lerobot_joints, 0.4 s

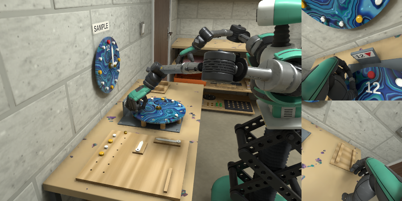R joints 122 66 -99 129 -111 86 -102, 470 -214 155, -1 0 -100, 96 -27 -1, 60, tips 15 9 124, 21 84 126, 4 85 125, -12 85 121, -28 87 109. L joints 115 31 -117 85 67 -70 92, 643 173 46, 0 0 -100, -86 -51 0, 3, tips 17 -34 106, 18 -58 108, 7 -45 62, -10 -43 56, -22 -42 51. Torso joints 216. Base. Camera 349 1050 528, 23 -88 -42, -97 -25 0
{"right_j1.pos": 122.2, "right_j2.pos": 66.2, "right_j3.pos": -99.4, "right_j4.pos": 128.9, "right_j5.pos": -111.0, "right_j6.pos": 85.9, "right_j7.pos": -101.9, "right_grip.pos": 63, "right_thumb_x.pos": 14.9, "right_thumb_y.pos": 9.1, "right_thumb_z.pos": 124.2, "right_index_x.pos": 20.6, "right_index_y.pos": 84.2, "right_index_z.pos": 125.8, "right_middle_x.pos": 3.8, "right_middle_y.pos": 84.6, "right_middle_z.pos": 125.5, "right_ring_x.pos": -12.4, "right_ring_y.pos": 85.1, "right_ring_z.pos": 121.3, "right_little_x.pos": -27.7, "right_little_y.pos": 87.0, "right_little_z.pos": 109.3, "left_j1.pos": 114.7, "left_j2.pos": 30.8, "left_j3.pos": -117.4, "left_j4.pos": 84.6, "left_j5.pos": 66.7, "left_j6.pos": -69.7, "left_j7.pos": 92.0, "left_grip.pos": 3, "left_thumb_x.pos": 17.5, "left_thumb_y.pos": -33.8, "left_thumb_z.pos": 106.1, "left_index_x.pos": 18.5, "left_index_y.pos": -58.1, "left_index_z.pos": 108.0, "left_middle_x.pos": 6.7, "left_middle_y.pos": -45.5, "left_middle_z.pos": 62.4, "left_ring_x.pos": -10.1, "left_ring_y.pos": -43.3, "left_ring_z.pos": 55.7, "left_little_x.pos": -21.9, "left_little_y.pos": -41.7, "left_little_z.pos": 50.9, "t1.pos": 216.4, "forward.pos": 0.0, "left.pos": 0.0, "turn_left.pos": 0.0}

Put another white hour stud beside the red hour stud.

{"right_j1.pos": 122.2, "right_j2.pos": 66.1, "right_j3.pos": -99.4, "right_j4.pos": 128.8, "right_j5.pos": -111.0, "right_j6.pos": 85.9, "right_j7.pos": -101.9, "right_grip.pos": 62, "right_thumb_x.pos": 14.9, "right_thumb_y.pos": 9.0, "right_thumb_z.pos": 124.3, "right_index_x.pos": 20.5, "right_index_y.pos": 84.0, "right_index_z.pos": 125.8, "right_middle_x.pos": 3.9, "right_middle_y.pos": 84.7, "right_middle_z.pos": 125.5, "right_ring_x.pos": -12.8, "right_ring_y.pos": 85.2, "right_ring_z.pos": 121.7, "right_little_x.pos": -27.0, "right_little_y.pos": 87.3, "right_little_z.pos": 109.4, "left_j1.pos": 114.2, "left_j2.pos": 30.7, "left_j3.pos": -117.5, "left_j4.pos": 84.4, "left_j5.pos": 66.3, "left_j6.pos": -69.4, "left_j7.pos": 92.3, "left_grip.pos": 0, "left_thumb_x.pos": 17.6, "left_thumb_y.pos": -37.1, "left_thumb_z.pos": 104.5, "left_index_x.pos": 18.9, "left_index_y.pos": -54.0, "left_index_z.pos": 106.1, "left_middle_x.pos": 6.7, "left_middle_y.pos": -45.5, "left_middle_z.pos": 62.3, "left_ring_x.pos": -10.2, "left_ring_y.pos": -43.6, "left_ring_z.pos": 55.5, "left_little_x.pos": -21.5, "left_little_y.pos": -41.7, "left_little_z.pos": 50.8, "t1.pos": 216.4, "forward.pos": 0.1, "left.pos": -0.1, "turn_left.pos": 0.0}
